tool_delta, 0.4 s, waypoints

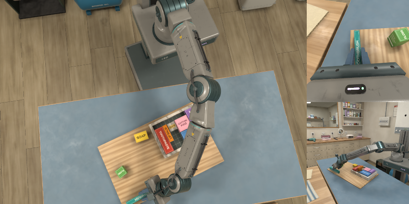R -51 1064 -195, -63 70 -33, -47 -1 88, 18. Base. Camera 1105, -1 98 20, 100 1 0

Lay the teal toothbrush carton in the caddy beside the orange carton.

R507503489500500501497 B500500500
